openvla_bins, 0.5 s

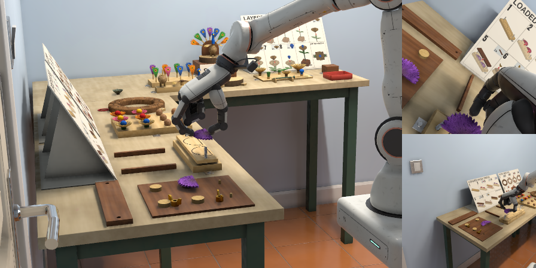R 0 4 1823, 2 95 31, -98 9 -20, 22, tips 24 37 155, 24 96 156, 9 63 89, -15 60 80, -31 60 72. Base. Camera 562, -3 -96 -26

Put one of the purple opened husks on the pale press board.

109 117 211 121 121 126 12 128 128 128 128 128 128 128 128 128 128 128 128 128 128 128 128 128 128
